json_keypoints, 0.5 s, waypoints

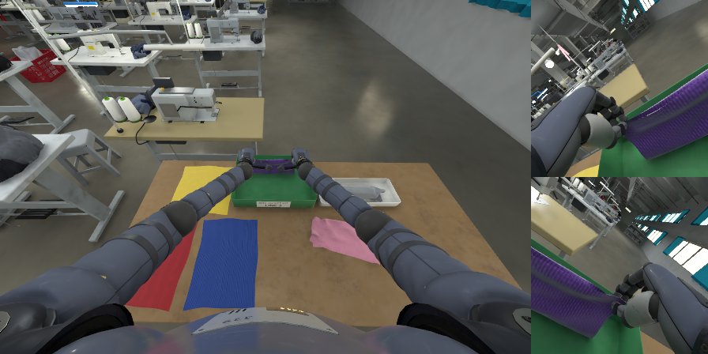R 749 -148 122, 45 1 -90, 90 1 45, 1, tips 16 42 122, 20 59 125, 4 57 125, -12 53 122, -27 55 109. L 751 70 121, 44 0 -90, -90 -1 -44, 0, tips 16 -47 121, 22 -59 125, 4 -56 124, -12 -54 121, -27 -55 109. Base. Head 0 52. Camera 125 0 785, 61 0 -79, 0 -100 0
{"right": {"points": [695.5, -148.1, 229.2, 739.6, -147.6, 117.1, 758.1, -147.4, 126.3], "thumb": [15.7, 42.5, 122.3], "index": [20.3, 58.7, 125.1], "middle": [4.2, 57.5, 124.9], "ring": [-12.3, 52.6, 121.8], "little": [-27.1, 55.3, 109.4]}, "left": {"points": [697.9, 69.8, 228.3, 742.2, 70.1, 116.4, 760.1, 70.2, 125.2], "thumb": [16.4, -46.7, 121.4], "index": [21.7, -59.5, 125.1], "middle": [3.6, -55.6, 123.7], "ring": [-12.3, -53.7, 121.3], "little": [-27.1, -55.4, 109.4]}, "base": [0.0, 0.0, 0.000], "head": [-0.002, 0.909]}

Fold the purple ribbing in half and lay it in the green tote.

{"right": {"points": [688.5, -148.0, 220.8, 731.3, -147.4, 108.2, 749.3, -147.2, 116.8], "thumb": [16.6, 54.7, 117.0], "index": [20.0, 48.8, 121.8], "middle": [4.6, 52.9, 122.6]}, "left": {"points": [690.7, 70.1, 219.6, 733.3, 70.3, 106.9, 751.3, 70.5, 115.5], "thumb": [16.8, -56.7, 116.5], "index": [20.7, -48.5, 121.1], "middle": [3.8, -54.4, 123.2], "ring": [-12.3, -53.6, 121.3], "little": [-27.2, -56.2, 109.4]}}
